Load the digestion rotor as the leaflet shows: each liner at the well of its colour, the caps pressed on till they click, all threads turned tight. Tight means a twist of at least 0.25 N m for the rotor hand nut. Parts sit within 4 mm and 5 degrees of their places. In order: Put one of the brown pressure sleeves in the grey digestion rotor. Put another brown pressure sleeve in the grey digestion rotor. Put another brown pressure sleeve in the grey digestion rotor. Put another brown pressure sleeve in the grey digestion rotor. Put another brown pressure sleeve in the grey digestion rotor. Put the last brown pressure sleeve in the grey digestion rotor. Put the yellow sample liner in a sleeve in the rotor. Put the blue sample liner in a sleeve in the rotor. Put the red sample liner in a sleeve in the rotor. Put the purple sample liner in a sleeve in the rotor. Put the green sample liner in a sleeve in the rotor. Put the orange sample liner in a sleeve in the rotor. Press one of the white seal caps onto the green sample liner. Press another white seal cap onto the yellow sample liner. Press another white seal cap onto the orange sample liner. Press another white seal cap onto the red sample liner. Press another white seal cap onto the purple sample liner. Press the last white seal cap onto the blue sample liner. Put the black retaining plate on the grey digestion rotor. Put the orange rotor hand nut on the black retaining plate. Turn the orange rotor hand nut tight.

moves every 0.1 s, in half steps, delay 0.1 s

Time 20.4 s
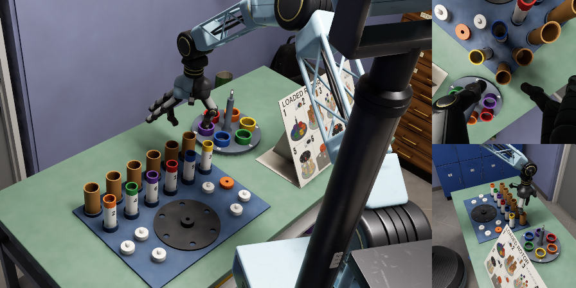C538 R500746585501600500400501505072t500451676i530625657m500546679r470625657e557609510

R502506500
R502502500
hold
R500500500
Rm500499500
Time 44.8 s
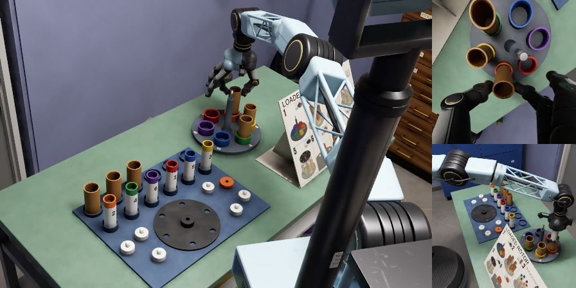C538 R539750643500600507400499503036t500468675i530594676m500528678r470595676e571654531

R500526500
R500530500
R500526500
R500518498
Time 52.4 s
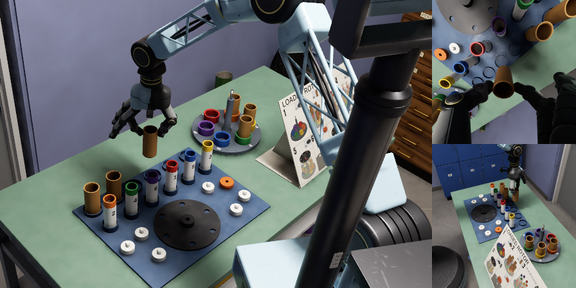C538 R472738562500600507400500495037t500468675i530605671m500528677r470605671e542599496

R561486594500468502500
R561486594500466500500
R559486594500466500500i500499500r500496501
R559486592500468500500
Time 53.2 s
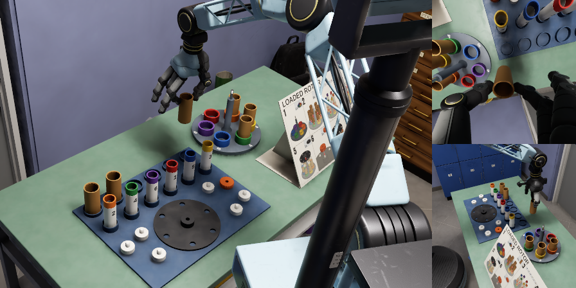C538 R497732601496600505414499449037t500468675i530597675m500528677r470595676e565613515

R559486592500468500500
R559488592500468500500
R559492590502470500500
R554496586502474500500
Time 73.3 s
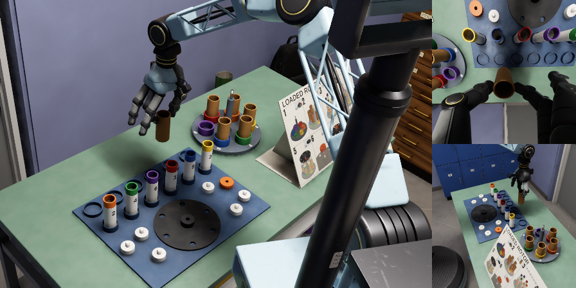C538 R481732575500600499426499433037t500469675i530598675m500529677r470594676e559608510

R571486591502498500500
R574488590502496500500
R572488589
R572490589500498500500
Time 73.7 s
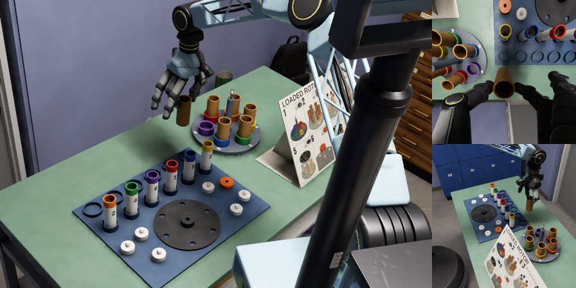C538 R496729595499600499428499431037t500469675i530598675m500529677r470594676e567614516

R570496589500498500500
R566522581
R556550568502498498500
R534566542
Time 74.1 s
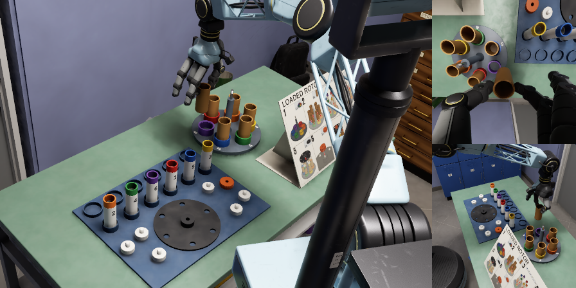C538 R511730613499600498429498430037t500469675i530598675m500529677r470594676e571624522

R512566517
R502550502502500500500
R500534500
R500520500
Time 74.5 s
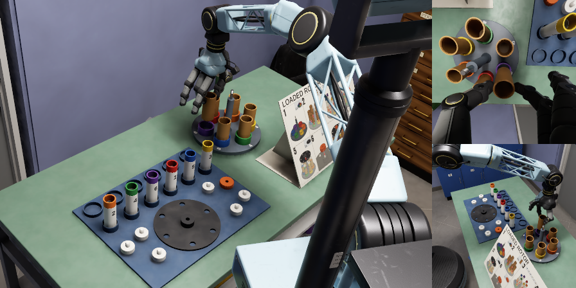C538 R515743619499600499429499429037t500469675i530598675m500529677r470594676e571635526

R500514498
hold
hold
hold
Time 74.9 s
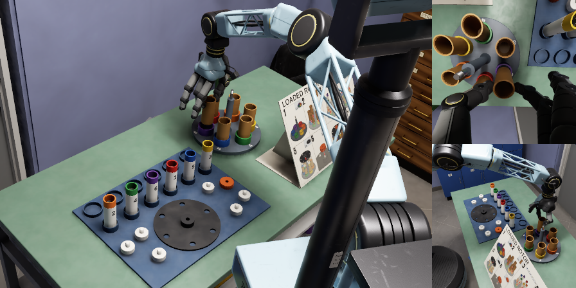C538 R516746619499600499429499429037t500469675i530598675m500529677r470594676e571636526

hold
R498508500
R500514498502500500500
R500520498
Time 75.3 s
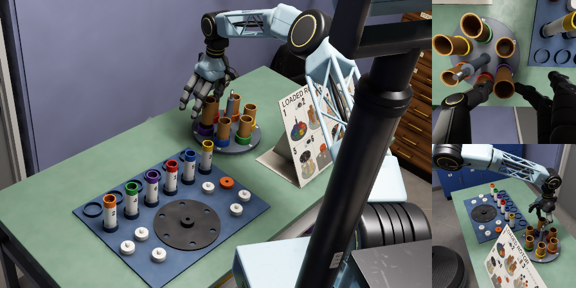C538 R515747619499600499429499429037t500469675i530598675m500529677r470594676e571636526

R500518500
R500522500
R500524500
R500526500
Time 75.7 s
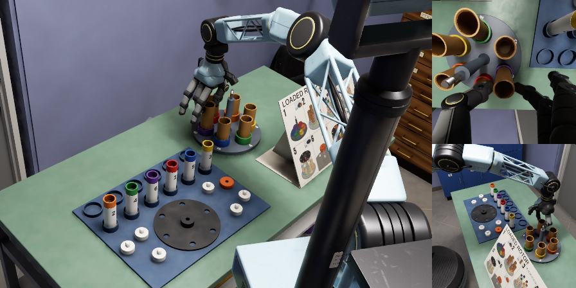C538 R516752619499600500429500429037t500469675i530598675m500529677r470594676e571638527

R500526500
R500522500
R500514500
R500506500
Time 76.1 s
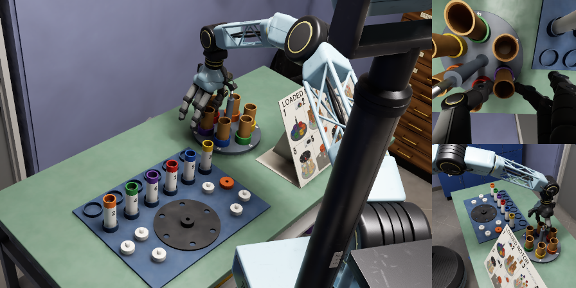C538 R515757619499600500429499429037t500469675i530598675m500529677r470594676e571641528

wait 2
R500500498t500508498i500499500m500488497
Rt500499500i500501500m500499500
Ri500501500m500501500
R500498500t500499500
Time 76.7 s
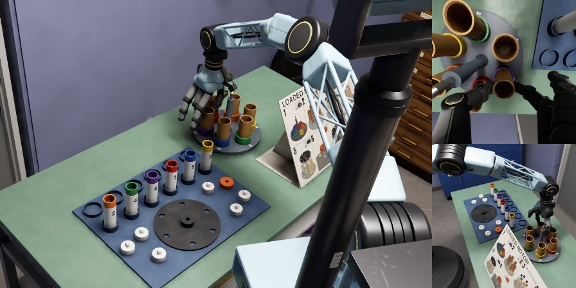C538 R515757619499600500429500429039t500467675i530598675m500530678r470594676e570641528

R500486500i500499500m500501500
R500468500t500499500i500501499m500501500r500502499e513484495
R500438500t500495500i500503498m500505500r500504498
R502418498500502500500t500490500i500515491m500510500r500514493
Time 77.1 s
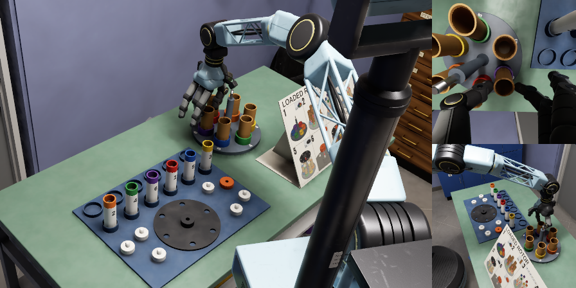C538 R515753619499600500429500429042t500466676i530598675m500532678r470595676e571640528

R502404484500510500500i500516490m500509500r500522488
R499404468500518500500i500516489r500520488
R499422446500528500500i500514489r500515490
R499450426498536500500i500511492r500509492
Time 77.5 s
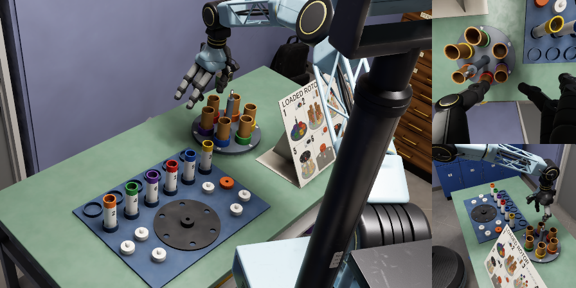C538 R515733614499600501423500436059t500458675i530615665m500540678r470616664e574626523

R500474414498538500500i500508494r500507494
R499482411498538500500
R499484409498540500500
R499486409498540500500
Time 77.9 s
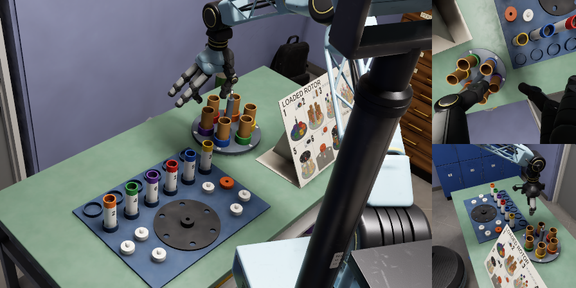C538 R515728596499600501408500460060t500457675i530625657m500541678r470624657e576607513

R499488409498538500500
R501494412496538500500
R500520420496536500500
R499550430498532500500
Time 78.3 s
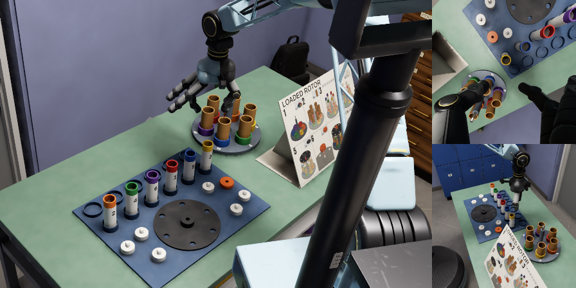C538 R515726578499600501401499488060t500457675i530625657m500541678r470625657e574593503

R498566456498520500500
R500564482
R500550498
R502534500
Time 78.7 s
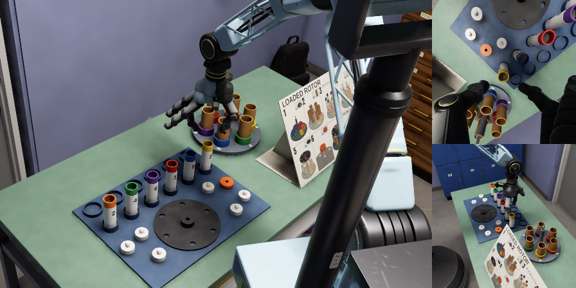C538 R515739570500600500400500500060t500457675i530625657m500541678r470625657e571593502

R502518500500500500500
R502512498
R500506500
hold
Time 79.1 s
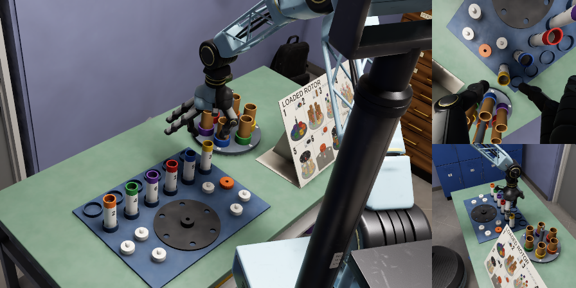C538 R515743570500600500400500500060t500457675i530625657m500541678r470625657e570596504

hold
hold
R500510502t500501500m500498500
R500522502t500505500m500495500
R502536502500500498500
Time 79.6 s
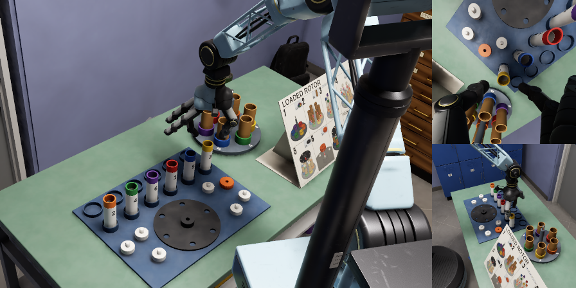C538 R515744570500600500400500500060t500457675i530625657m500541678r470625657e569596504

R500540502m500495500
R500536500t500505500m500495500
R500526500m500495500
R502518500t500505500m500495500
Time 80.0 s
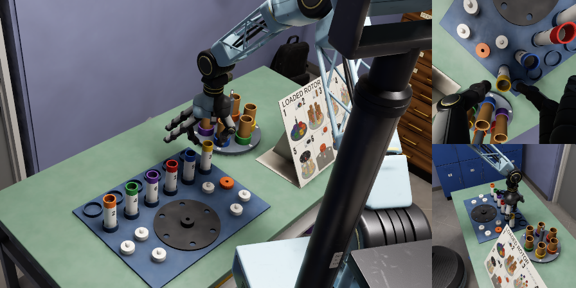C538 R515752570501600500400501500050t500462676i530625657m500535678r470625657e567601507

R500512500t500504500m500495500
Rt500504500m500495500
Rt500504500m500495500
Rt500504500m500495500
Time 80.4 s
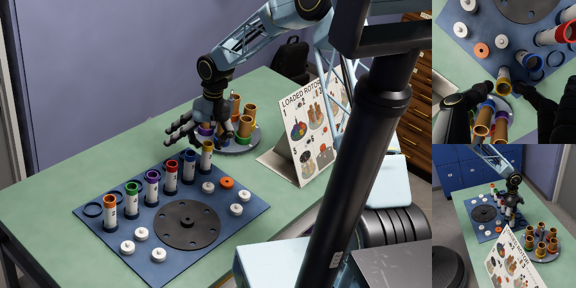C538 R515754570501600500400501500040t500466676i530625657m500529678r470625657e567602508

Rt500504500m500495500
Rt500504500m500495500
Rt500504500m500495500
R500498500t500502500m500496499
R500486500t500507498i500497503m500488496r500494505
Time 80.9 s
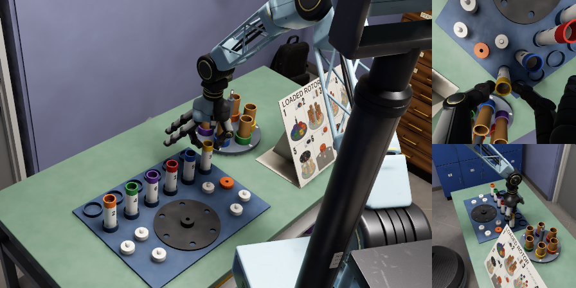C538 R515754570501600500400501500030t500471676i530625657m500524679r470625657e567602508

R502470500t500512496i500493506m500481492r500493506
R504444502t500513496i500491508m500480492r500493506
R507426509500504500500t500514496i500492507m500480493r500492506
R517414528500512500500i500492506r500492506
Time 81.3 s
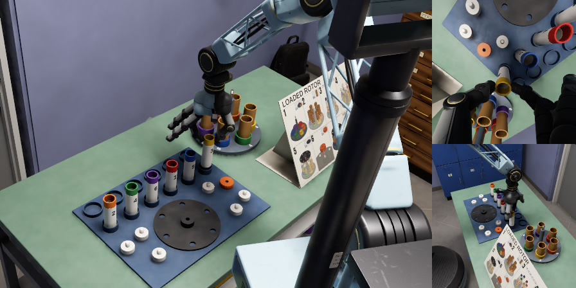C538 R516746571501600500400501500027t500472676i530618663m500522677r470618663e568599506

R528414547500518500500i500492506m500480493r500492506
R542426566500526500500r500492505
R549440577500532500500i500495504r500492505
R552450582500534502500i500497502r500492505
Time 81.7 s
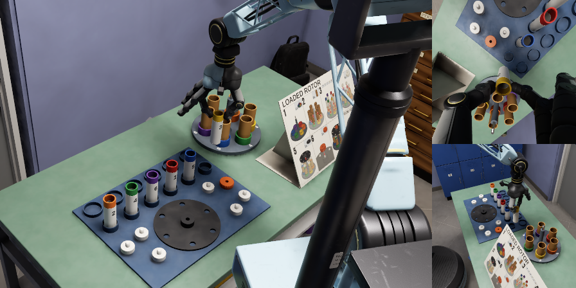C538 R522729581500600500401500516027t500472675i530610669m500523678r470608670e573593502

R554454584500534500500r500492504
R556456586500534500500
R554456586500534500500
R556456586500534500500r500495502
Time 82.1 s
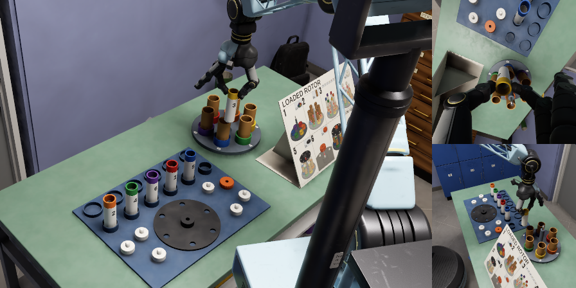C538 R533720599500600500408500540027t500472675i530607671m500523678r470599674e576596506

R556456586502534500500
R556460586502534500500
R554468586502532500500
R552496582500526498500
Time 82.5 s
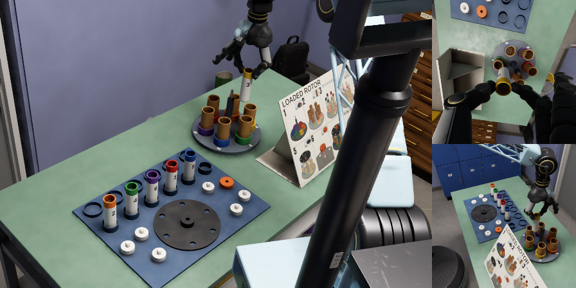C538 R545711617499600500421499561027t500472675i530607671m500523678r470595676e579604512

R545528571500518498500
R526554543502508500500
R510558517
R502544500502500500500
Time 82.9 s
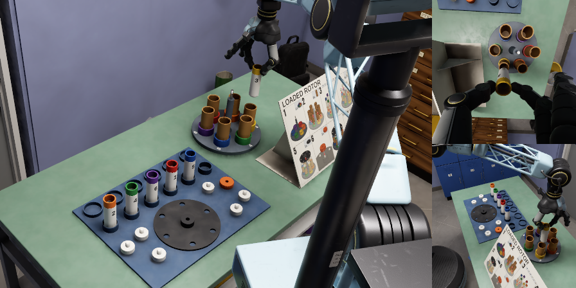C538 R553717630499600500428500570027t500472675i530607671m500523678r470595676e579619520

R500528498
R498518500
R500510498
R500504498
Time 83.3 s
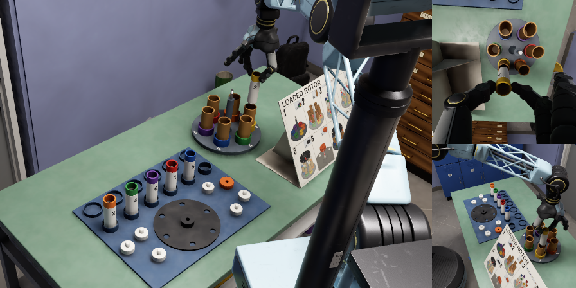C538 R553723630499600500428499570027t500472675i530607671m500523678r470595676e579621522

hold
R500500500
hold
hold
R498508498
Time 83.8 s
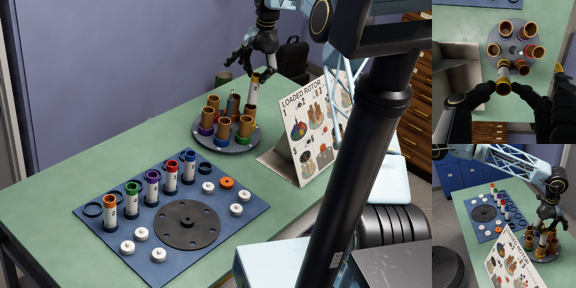C538 R553724630499600500428499570027t500472675i530607671m500523678r470595676e579621522

R498516498502500498500
R498520498
R498520500e506508505
R500524500
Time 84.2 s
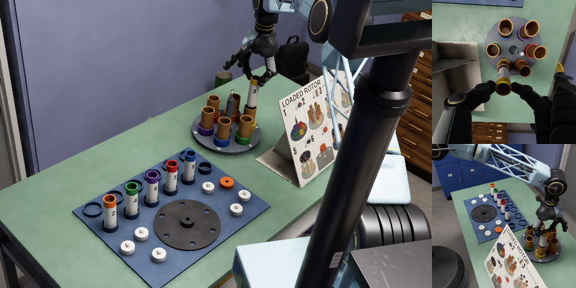C538 R552727630500600501428499570027t500472675i530607671m500523678r470595676e579622522

R502528500
R500538500
R500550498
R500566498
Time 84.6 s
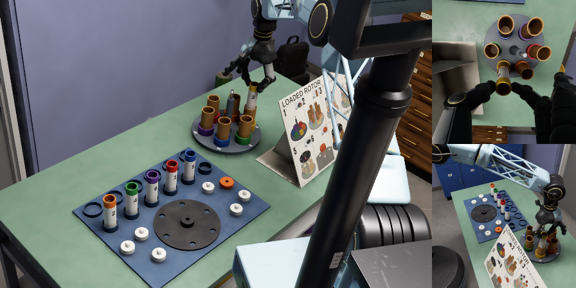C538 R552734630500600501428499570027t500472675i530607671m500523678r470595676e580625523

R500572500
R500560500
R500542500
R502524500
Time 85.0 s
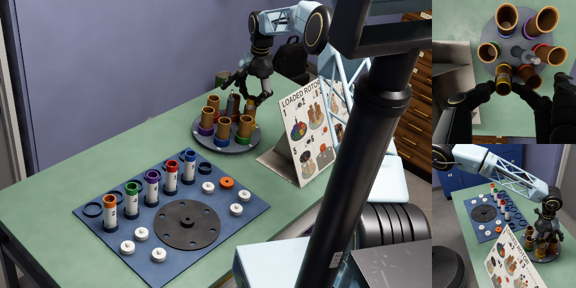C538 R552748630500600501428499570027t500472675i530607671m500523678r470595676e579632526

R500516500
R500508500
hold
hold
hold
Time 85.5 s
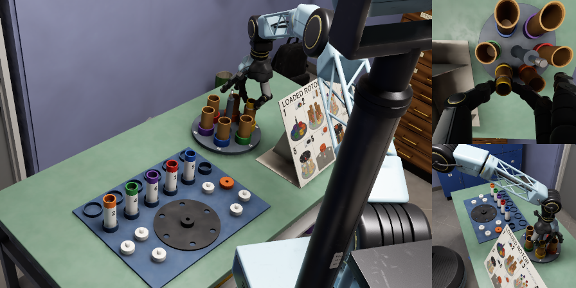C538 R552750630500600502428499570029t500471676i530607671m500524678r470595676e579634527

Rt500506498m500489497
Rt500500501m500499500
Rt500499500m500501500
R500500498t500499500
R500488498m500501500
R500468500t500499500
R498440498t500495500i500501499m500505500r500502499
R495418491500498500500t500491500i500509494m500510500r500515492
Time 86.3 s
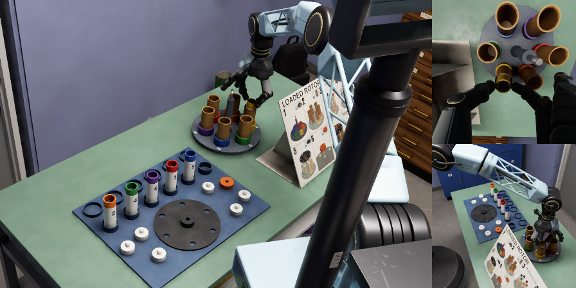C538 R552746629500600502428499570032t500470676i530607671m500525678r470595676e579632526

R482408474500490500500t500488500i500510493m500512500r500517491
R468412453498484500500t500488500i500511492m500512500r500516490
R452432433498478500500t500493500i500509493r500516489
R442458418498472500500r500513490
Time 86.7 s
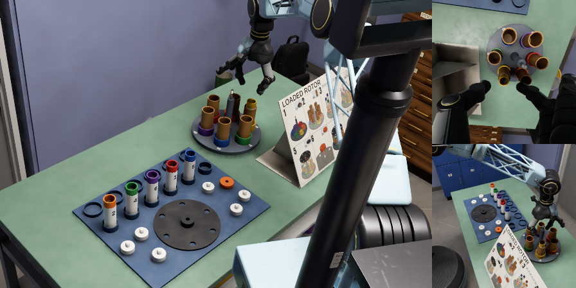C538 R548728623500600502423499564056t500459676i530618663m500538678r470612667e579618520

R435480409498470500500i500505495r500510492
R435492407498470500500i500504496
R435496405498470500500i500505496r500504496
R437498405498472500500i500503497
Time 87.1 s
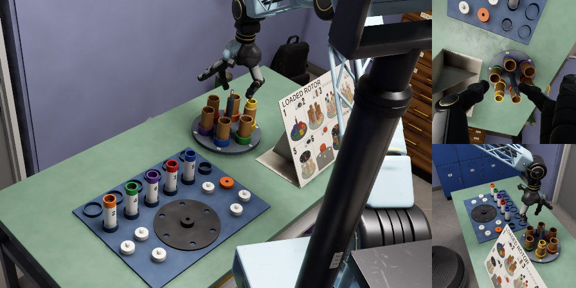C538 R534724603500600502411499545060t500457676i530620661m500541678r470620661e576602510

R435498405498472500500i500505496r500505496
R433498407498470500500i500502498
R435500407498470500500r500504496
R437500407498470500500r500501499
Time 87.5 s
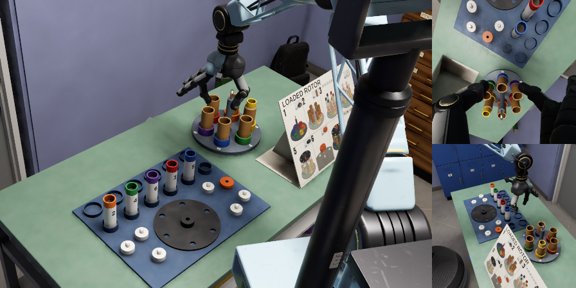C538 R521724584500600502403500525060t500457676i530624657m500541678r470624658e573592501

R437504407498472500500
R437512409498474500500
R440534416498478500500
R453556431498484500500
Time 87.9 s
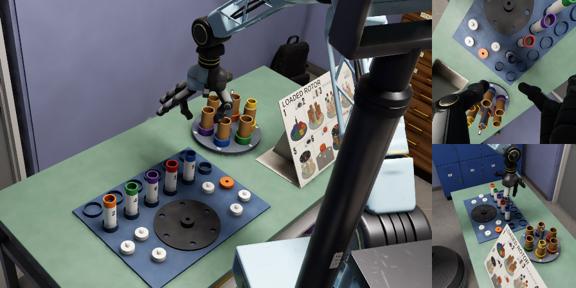C538 R508726564500600501400500505060t500457676i530625657m500541678r470625657e568586495

R470568457
R488566483
R498550496
R502532498
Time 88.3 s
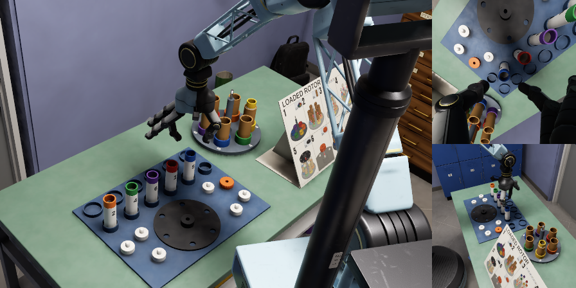C538 R502739556501600500400501500060t500457676i530625657m500541678r470624657e562590496

R500516500
R500510500
R500506500
hold
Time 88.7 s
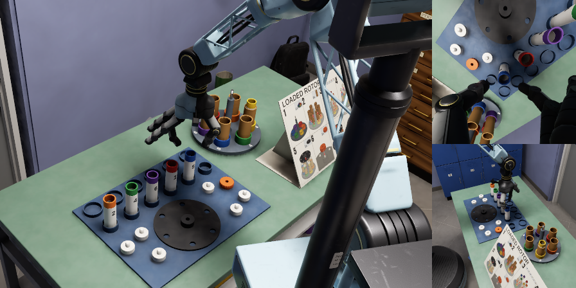C538 R502743556500600500400500500060t500457676i530625657m500541678r470624657e561592498

hold
hold
R500510502t500504500m500496500
R500522502t500505500m500495500
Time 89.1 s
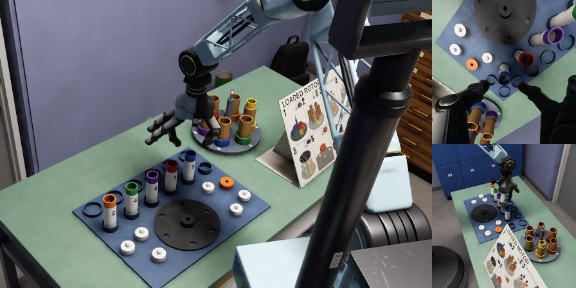C538 R502743556500600500400500500060t500457676i530625657m500541678r470624657e561592498

R500536500t500505500m500495500
R500542500t500505500m500494500
R502536500t500505500m500494500
R502526500t500505500m500494500
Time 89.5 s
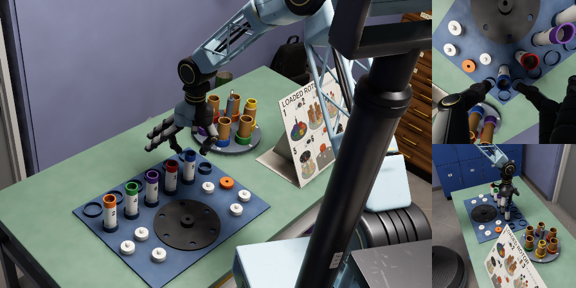C538 R502751556500600500400500500049t500462676i530625657m500535678r470624657e559596501

R500516500t500505500m500494500
R500512498t500505500m500494500
Rt500506500m500494500
R500502500t500505500m500494500
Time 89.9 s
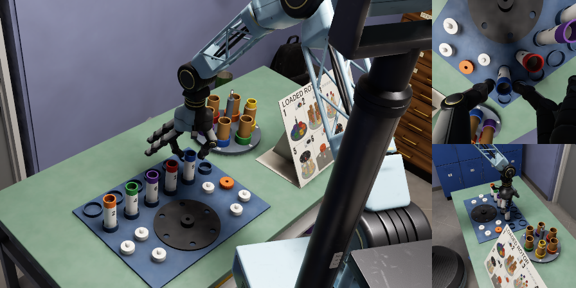C538 R502754556500600500400500500037t500467676i530625657m500528678r470624657e558599503

R500500500t500505500m500494500
Rt500505500m500498500
Rt500503499i500499501m500494498
Rt500508497i500494505m500486495r500496504
